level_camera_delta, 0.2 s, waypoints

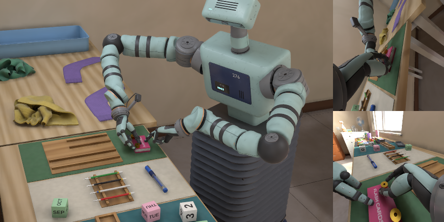R -78 839 1445, 64 71 -30, -42 0 -91, 14, tips 14 21 104, 13 58 105, 6 36 61. L -1 857 1448, -35 93 -11, 86 27 -43, 0, tips 28 -65 79, 25 -95 101, 5 -34 53. Base. Camera 868, 2 44 90, 100 -4 0

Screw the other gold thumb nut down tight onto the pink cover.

R499502499501481500501t497500501i500500500m500500500 L501515498496500494500t500500501i499536504m500500500 B500500500
